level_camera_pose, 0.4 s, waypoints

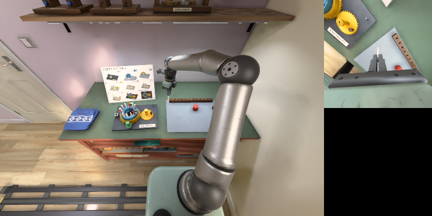R 50 526 576, 0 100 0, 53 0 85, 4. Base. Head 0 50. Camera 724, 0 77 64, 100 0 0
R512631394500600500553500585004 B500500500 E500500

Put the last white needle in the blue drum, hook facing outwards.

R478629385500600500521500598000
